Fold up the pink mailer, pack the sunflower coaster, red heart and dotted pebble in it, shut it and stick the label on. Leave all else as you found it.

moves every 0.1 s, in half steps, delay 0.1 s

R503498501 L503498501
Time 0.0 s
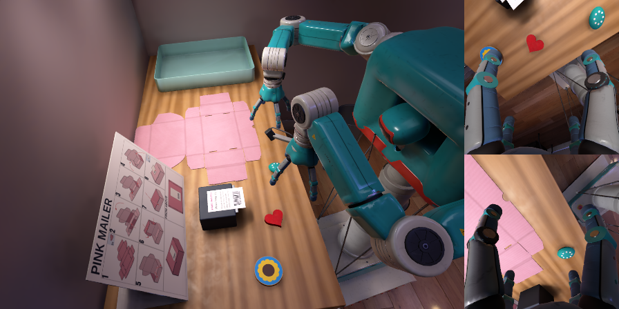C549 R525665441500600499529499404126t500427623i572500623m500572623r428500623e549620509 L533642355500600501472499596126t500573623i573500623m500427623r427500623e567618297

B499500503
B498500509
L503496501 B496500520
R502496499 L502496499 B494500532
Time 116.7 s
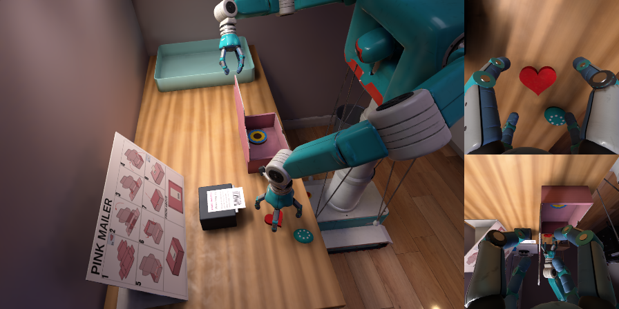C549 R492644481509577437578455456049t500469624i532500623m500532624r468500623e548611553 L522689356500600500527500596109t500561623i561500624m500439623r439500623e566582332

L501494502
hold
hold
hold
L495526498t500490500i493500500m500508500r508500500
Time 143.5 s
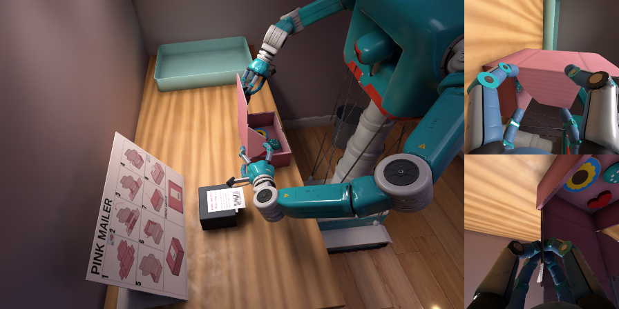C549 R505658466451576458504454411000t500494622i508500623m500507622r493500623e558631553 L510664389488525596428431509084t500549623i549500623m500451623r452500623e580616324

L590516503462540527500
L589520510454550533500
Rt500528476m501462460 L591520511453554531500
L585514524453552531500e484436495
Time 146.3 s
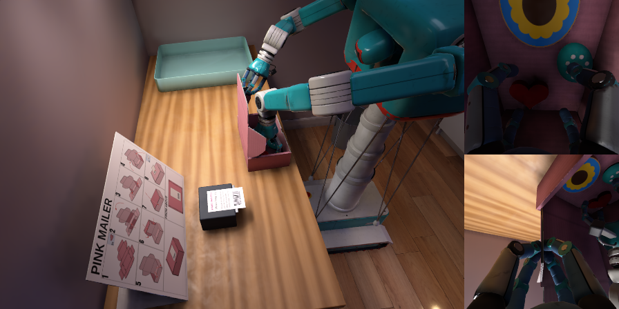C549 R505658466450576459504454411000t500494622i508500623m500507622r493500623e558631553 L518693426497600494560507580088t500553623i549500623m500451623r452500623e549598377

L484500486t500494501
L490480489497498506500
L496460497t500497500
L500462500497500504500t500501500
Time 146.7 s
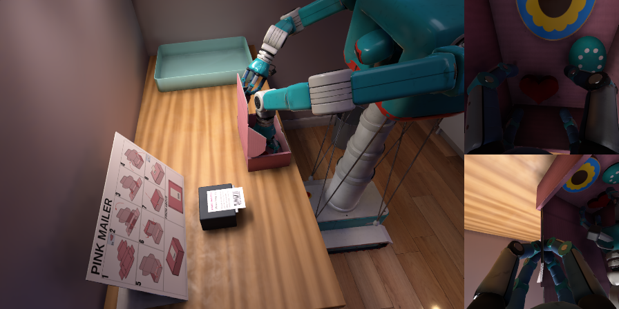C549 R505658466451576459504454411000t500494622i508500623m500507622r493500623e558631553 L515689424493599493559510580083t500547624i549500623m500451623r452500623e549594376

hold
Ri461499458m501462461r540499447
hold
L504498503
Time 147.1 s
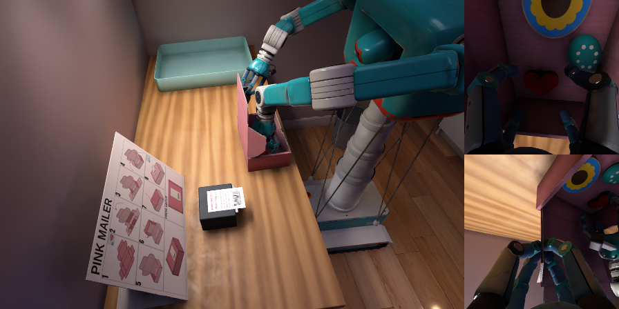C549 R505658466451576459504454411000t500494622i508500623m500507622r493500623e558631553 L515687424492599492559511580084t500549624i549500623m500451623r452500623e549593376

L513504507501500497500
L523512513503500492500
L526518516502500490500
L524516515500500491500
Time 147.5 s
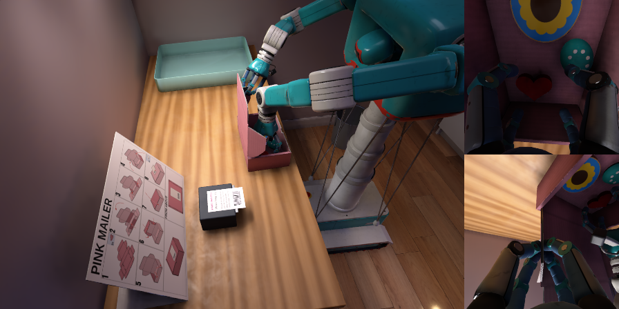C549 R505658466450576459504454411000t500494622i508500623m500507622r493500623e558631553 L519690426497600493559508580084t500549624i549500623m500451623r452500623e549595377

L516516510
L506514503
L503514501
Ri461499458m501462461r540499446 L502516499
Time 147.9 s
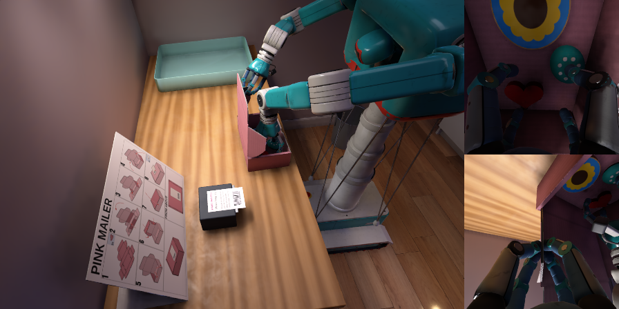C549 R505658466450576459504454411000t500494622i508500623m500507622r493500623e558631553 L521692428499600493560506580084t500548623i549500623m500451623r452500623e549598378

L502516499t500501500
Ri461499458m501462461 L501516497498498501500
Ri460499458m501462461
Ri460499458m501462461r540499445 Lt500502501
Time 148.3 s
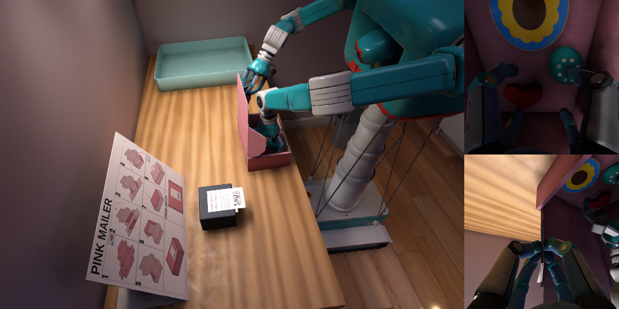C549 R505658466450576459504454411000t500494622i508500623m500507622r493500623e559631553 L521693428500600495560504580083t500547622i549500623m500451623r452500623e550599377

Ri460499458m501462461r540499445 L502510499t500502501
Ri460499458r540499445 L502498499493500499500t500503501
Ri461499458r540499445 L503488501490500494500
Ri461499458r540499445 L511490503493498486500
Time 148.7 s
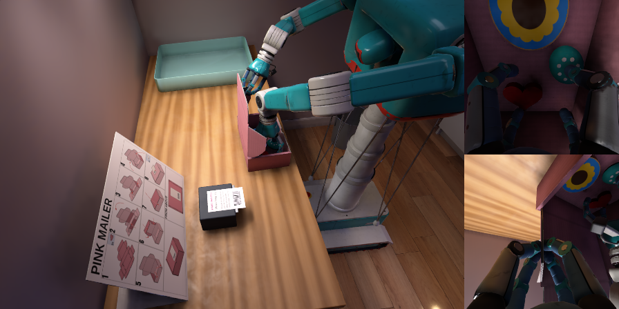C549 R505658466450576459504454411000t500494622i508500623m500507622r493500623e558631553 L521692428503600492560504580085t500550623i549500623m500451623r452500623e549598379

Ri461499458m501462462r540499445 L519498506498498483500t500500501
Ri461499459m501462462r540499445 L515510503501500488500t500499500
Ri461499459m501462462r540499445 L505514502
Ri461499459m501462462r540499445 L500512500
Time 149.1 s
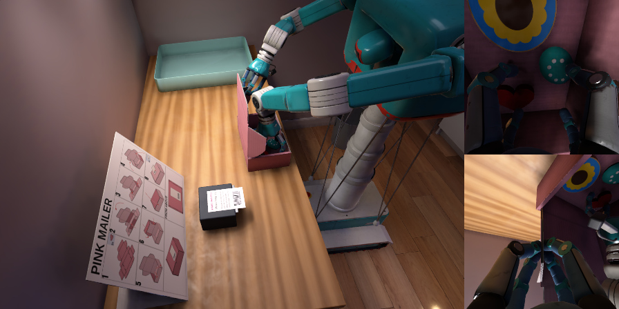C549 R505658466451576459504454411000t500494622i508500623m500507622r493500623e558631553 L524694429512599492560499580085t500549623i549500623m500451623r452500623e550602381

Rt501527478i461499459m501462462r540499445 L495508496
Ri461499459m501462462r540499445 L492506493498498505500t500499500
Ri461499459m501462462r540499445 L486504491497498511500
Ri461499458m501462462r540499444 L482504491496500513500t500496501
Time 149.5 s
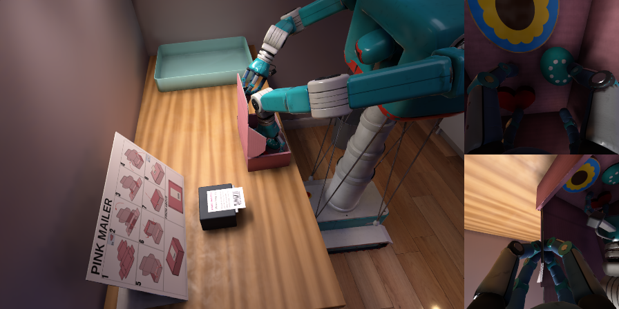C549 R505658466450576459504454411000t500494622i508500623m500507622r493500623e558631553 L523694428510599493560500580089t500553622i549500623m500451623r452500623e550602380

Ri461499458m501462462r540499444 L481502490494500514500t500494501
Ri461499458m501462462r540499444 L480502488494498514500t500492501
Ri461499458m501462462r540499444 L483502489496498513500t500490501
Ri461499459m501462462r540499444 L491496491t500489501
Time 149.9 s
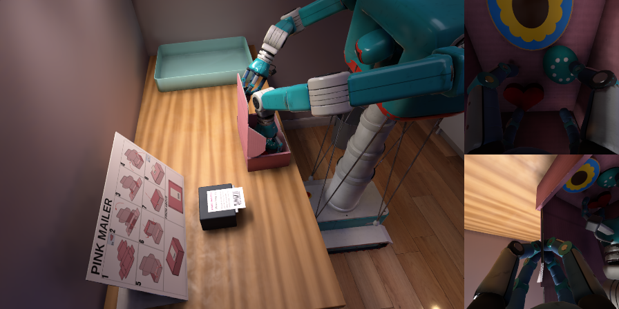C549 R505658466450576459504454411000t500494622i508500623m500507622r493500623e558631553 L519694427502600492560505580090t500555623i549500623m500451623r452500623e550600380

Ri461499459m501462462r540499444 L499488494495498507500t500488501
Ri461499459m501462463r540499444 L504468498t500490500e495466503
Ri461499459m501462463r540499444 L503450501497500506500t500496500
Ri461499459m501462463r540499444 L502460504t500503500
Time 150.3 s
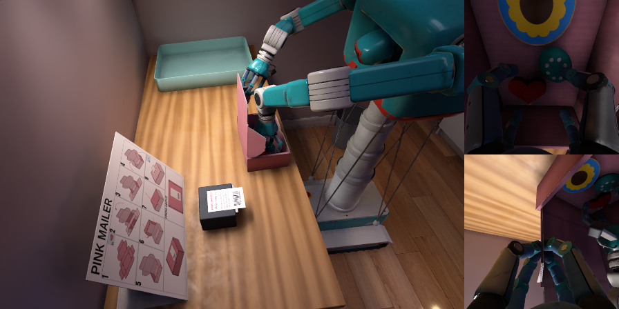C549 R505658466450576459504454411000t500494622i508500623m500507622r493500623e558631553 L519688427499599490559509580078t500542623i549500623m500451623r452500623e549593379

Ri461499459m501462463r540499444 Lt500506500
Ri461499459m501462463r540499444
Ri461498459m501462463r540499444
Ri461498458m501462462r540499443 L502488499
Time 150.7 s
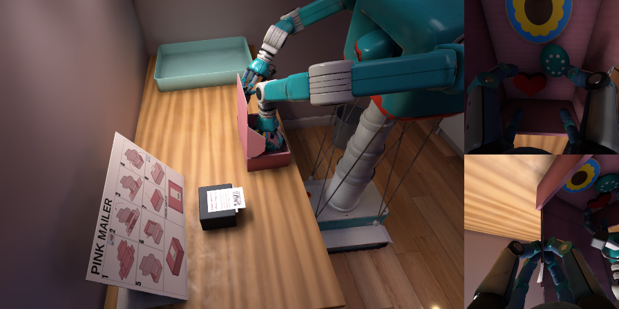C549 R505658466450576459504454411000t500494622i508500623m500507622r493500623e558631553 L519686427498599489559510580084t500548623i549500623m500451623r452500623e549592379

Ri461498458m501462462r540499443 L504446498504500500500
Ri461498458m501462462r540499443 L511408492511498499500
Ri461498459m501462463r540499443 L538424469522482491500
Ri461498459m501462463r540499443 L563462444534464478500
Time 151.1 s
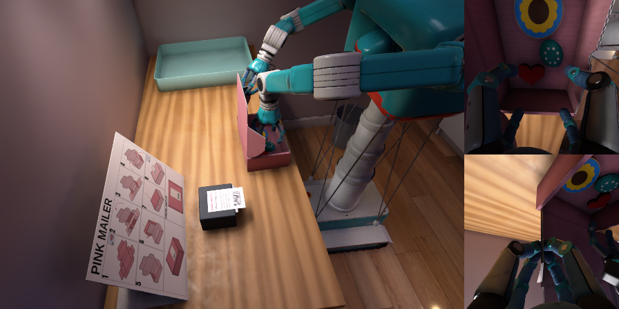C549 R505658466451576458504454411000t500494622i508500623m500507622r493500623e558631553 L523673424501600498555502583084t500548623i549500623m500451623r452500623e549582368

Ri461498459m501462463r540499443 L580488429543454471500
Ri461498459m501462463r540499443 L585496424548450466500
Ri461498459m501462463r540499443 L582500423548448466500
Ri461498459m501462463r540499443 L570500423548448466500
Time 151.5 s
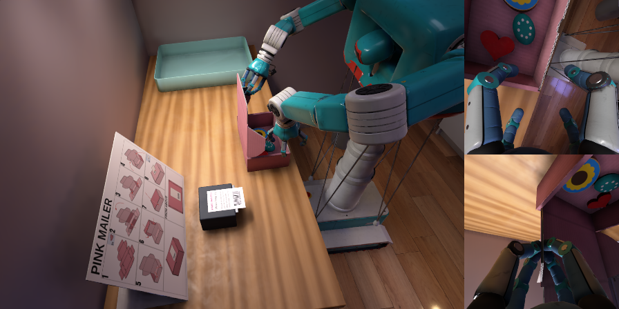C549 R505658466451576459504454411000t500494622i508500623m500507622r493500623e558631553 L540671409518592535518462591084t500548623i549500623m500451623r452500623e563587335

Ri461498459m501462463r540499443 L524500420548448466500
Ri461498459m501462463r540499443 L473500422549450468500
Ri461498459m501462463r540499443 L444496432549450468500
Ri461498459m501462463r540499443 L432490448548448466500
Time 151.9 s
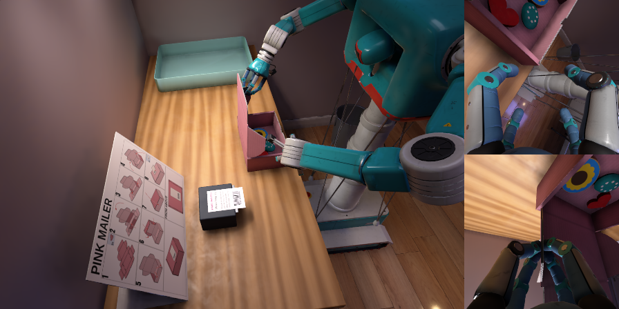C549 R505658466450576459504454411000t500494622i508500623m500507622r493500623e558631553 L537671393517568571473433570084t500548623i549500623m500451623r452500623e581599318

Ri461498459m501462463r540499442 L422482468548448466500
Ri461498458m501462463r540499442 L414478486549448468500
Ri461498459m501462463r540499442 L410474493547448469500
Ri461498459m501462463r540499442 L411476494543450471500
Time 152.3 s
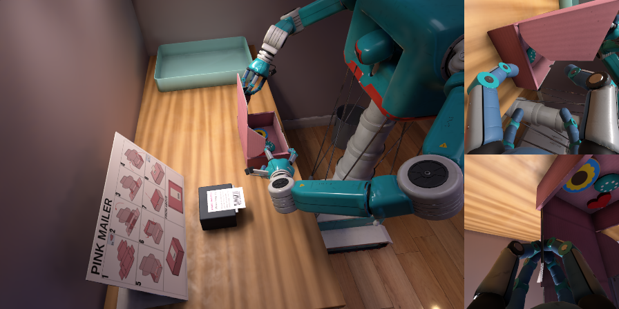C549 R505658466451576459504454411000t500494622i508500623m500507622r493500623e558631553 L519666389498535594436427526084t500548623i549500623m500451623r452500623e582613321

Ri461498459m501462463r540499442 L414484504527468482500e469532544
Ri461498459m501463463r540499442 L423492513510488493500e452516555
Ri461498459m501463463r540499442 L453494513e464506539
Ri461498459m501463464r540499442 L487498505
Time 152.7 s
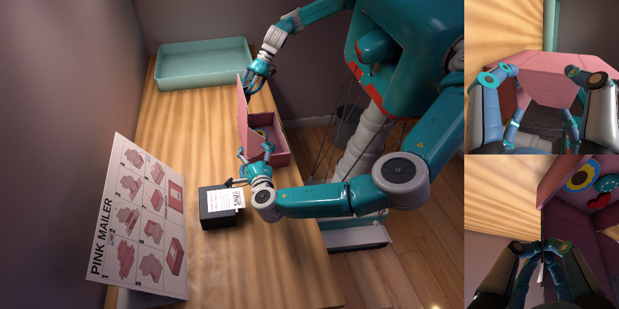C549 R505658466451576458504454411000t500494622i508500623m500507622r493500623e558631553 L503664390487524596427432507084t500548623i549500623m500451623r452500623e575618330

Rt501527479i461498459m501462464r540499442
Ri461498459m501463464r540499442
Rt501525481i462498462m501464467r539499445 L502498504t500496500i496500500m500504500r504500500
R497496495500506500500t501522484i465498468m501467472r538499451 L501498520t500495500m500505500r505500500
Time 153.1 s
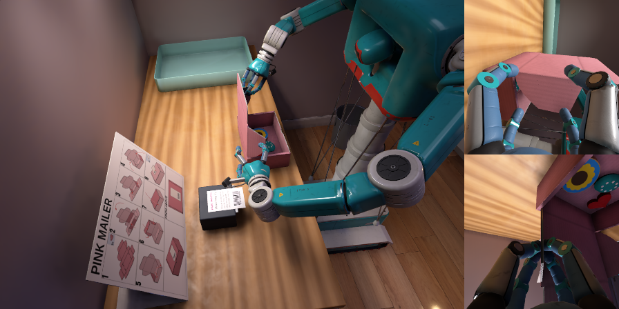C549 R505658466451576459504454411000t500494623i508500623m500507622r493500623e558631553 L503664390486524596427432507083t500548623i548500623m500452623r452500623e574617330

R495496491500512500500t501520486i467498472m501470476r537499456 L504496534i495500500m500505500r505500500
R501496488501520502500t501519487i469498474m501471478r535499460 L508494537t500495500i495500500m500505500r505500500
R507496487501530502500t501518488i470498476m501473479r534499463 L511492535t500495500i495500500m500505500r505500500
R512496480500542500500t501517489i471498477m501474481r533499465 L512492532t500495500i495500500m500505500r505500500
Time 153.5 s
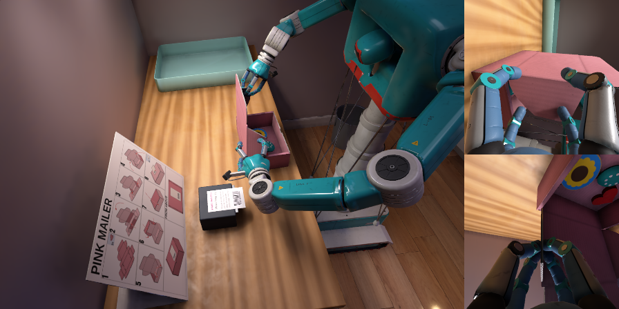C549 R505658464445576467491455411001t500494623i508500623m500508623r493500623e557634548 L504663398486524596427431507070t500541623i543500623m500458623r459500623e574617330

R512496476501550502500i472497478m501475482r533499467 L510494531t500495500i495500500m500505500r505500500
R511496474501552502500t501516490i472497479m501475483r532499468 L507494530t500495500i495500500m500505500r505500500
R508496473501548502500i473497479m501476483r532499468 L503494532t500494500i495500500m500505500r505500500
R506496477501538502500i473497480m501476483r531499469 L498492530t500494500i495500500m500505500r505500501
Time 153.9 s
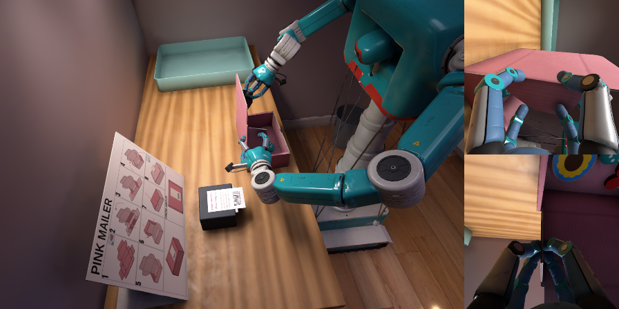C549 R506658459437576489459455421001t500493623i508500623m500508623r493500623e556638532 L505662404486524596428431507059t500535624i537500623m500463623r464500623e574617331

R505496484500526500500i473497480m501476484r531499469 L494492528t500494500i494500500m500505500r504500501
R505496488500514500500i473497480m501477484r531499470 L493492526t500494500i494500500m500505500r504500501
Ri473497480m502477484r531499470 L494494523t500494500i494500500m500505500r505500500
Rt501515490i473497480m502477484r531499470 L494494519t500494500i494500500m500505500r505500500
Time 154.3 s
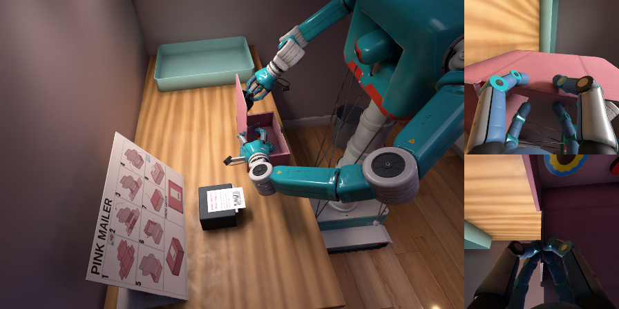C549 R507658457436576497449455427001t500493623i508500623m500508623r493500622e555639526 L503661409487524596428431507046t500528624i531500623m500469623r470500623e572618333

R501498497i473497480m502477484r531499470 L494492514t500500499i494500500m500505500r505500500
Ri474497480m502477484r531499470 L497492511i494500500m500505500r505500500
Ri474497480m502477484r531499470 L497492506t500502500i494500500m500505500r505500500
Ri474497480m502477484r531499470 L496494505i499500499m500505500r505500500
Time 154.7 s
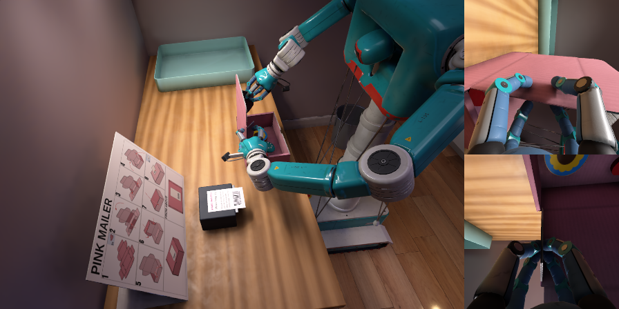C549 R507658457436576497449455427001t500493623i508500623m500508623r493500622e555639526 L502660411487524596428431507040t500527623i525500624m500474623r475500623e571617334

Ri474497481m502477485r531499471 L496492502i500500499m500505500r499500500
Ri474497481m502477485r531499471 L496492502m500505500
Ri474497481m502477485r531499471 L496492500m500505500r498500500
Ri474497481m502477485r531499471 L496494502m500506500
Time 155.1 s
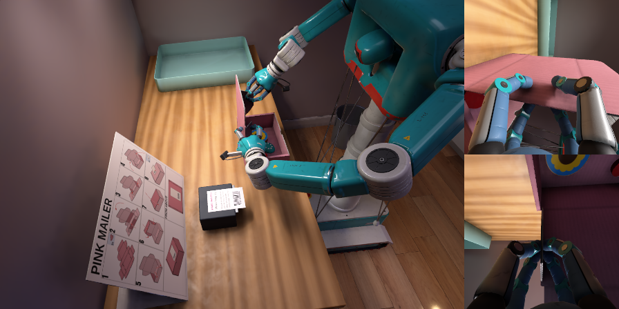C549 R507658457436577497449455427001t500493623i508500623m500508623r493500622e555639526 L501659412487524596428431507034t500527623i526500623m500480623r475500623e570617335

Ri474497481m502477484r531498471 L498492501m500506500
Rt501515491i474497481m502477484r531498471 L498492501m500506500
Rt501515491i474497481m502477484r531498471 L500492500t500494498i493500498m500507496r507500498
Rt501515491i474497481m502477484r531498471 Lt500487495i481500493m500518490r518500493
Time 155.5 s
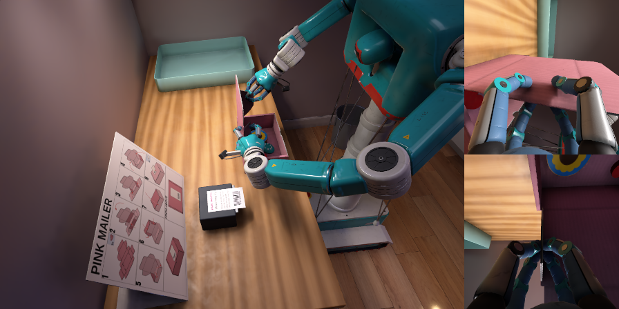C549 R506658457436577497450455427001t500493623i508500623m500508623r493500622e555639526 L500659412487524596427432507030t500526623i527500623m500483624r476500623e570616335

Ri474497481m502477484r531498471 Lt500480491i472500485m500526482r526500486
Rt501516490i474497481m502477484r531498471 Lt500489495i481500491m500517490r515500493
Rt501516490i474497481m502477484r531498471 Lt500494499i488500495m500511495
Rt501516490i474497481m502477484r530498471 Lt500493497i485500493m500514492r507500497
Rt501516490i474497481m502477484r530498471
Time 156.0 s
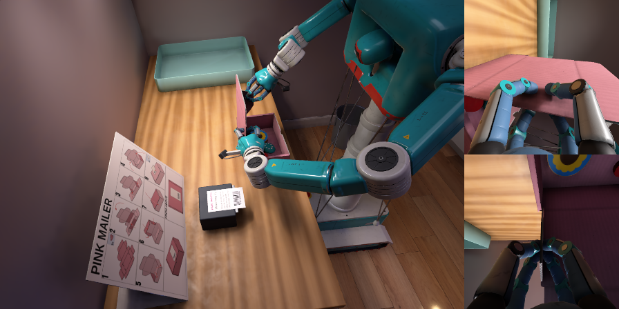C549 R507658457436576497450454426001t500493623i508500623m500508623r493500622e555639526 L500658412487524596427431507010t500515620i516500620m500492620r491500617e570616335

R501498497500502500500t501516490i474497481m502477484r530498471 Lt500492496i484500491m500515490r508500496
R502498490500504500500t501516490i474497481m502477484r530498471 Lm500516489r509500495
R507498487501506502500t501516490i474497481m502477484r530498471 L504496500500500504500t500492495i483500490
R511500492499502507500t501516490i474497481m502477484r531498471 L508496503500502509500t500491495i481500489m500518488r511500494
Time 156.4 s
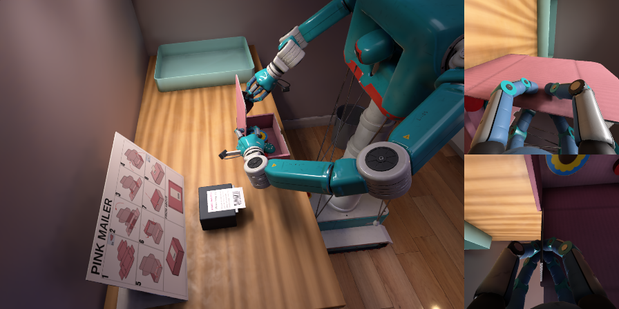C549 R507658455435576499448454428001t500493623i508500623m500508623r493500622e555639524 L501659411486524596429430507009t500515620i516500620m500492620r491500617e570617335

R519506497498500513500t501516490i474497481m502477484r531498471 L514496506498504517500t500489494i479500487m500520486r513500492
R525514500499498519500t501516490i474497481m502477484r531498471 L525500509495506525500
R534522500498498526500t501516490i474497481m502477484r531498471 L532504510495508534500
R538530500496498531500t501516490i474497481m502477484r531498471 L539506509495510543500e524512481
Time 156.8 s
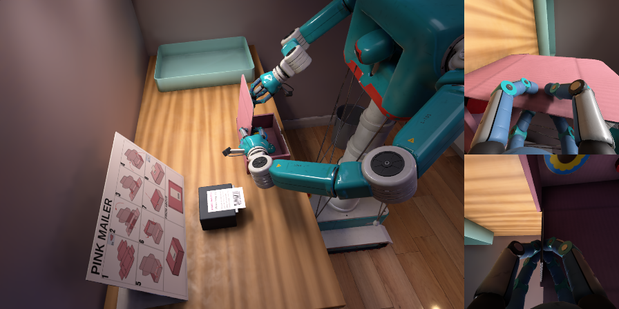C549 R511660456425566497454446429001t500493623i508500623m500508623r493500622e559643527 L505660412486525596442420512009t500515620i516500620m500492620r491500617e573618332

R539536502495498534500t501516490i474497481m502477484r531498471 L541510510494510548500r512500492
R539542502496498536500t501516490i474497481m502477485r531498471 L542516512490510550500
R537546501496498536500t501516490i474497481m502477485r531498471e533526521 L540520511488512551500
R528546501497496533500t501516490i474497481m502478485r531498471 L535520511490510546500
